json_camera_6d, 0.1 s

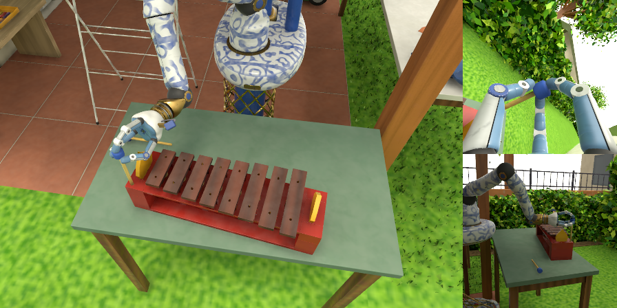R -279 -1 812, -52 67 -54, -73 -67 -13, 22, tips 0 -18 146, 17 10 146, -17 10 146. Base. Camera 901, 0 -61 -79
{"arm": {"position": [-0.279, -0.001, 0.812], "rotation": [0.451, -0.321, -0.833, -0.726, -0.674, -0.133], "gripper": 0.022, "thumb": [0.000, -0.018, 0.146], "index": [0.017, 0.010, 0.146], "middle": [-0.017, 0.010, 0.146]}, "base": [0.000, 0.000, 0.000]}

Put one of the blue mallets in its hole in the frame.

{"arm": {"position": [-0.278, 0.009, 0.826], "rotation": [0.451, -0.321, -0.833, -0.727, -0.674, -0.133], "gripper": 0.008, "thumb": [0.000, -0.011, 0.143], "index": [0.007, 0.004, 0.141], "middle": [-0.007, 0.006, 0.142]}, "base": [0.000, 0.000, 0.000]}
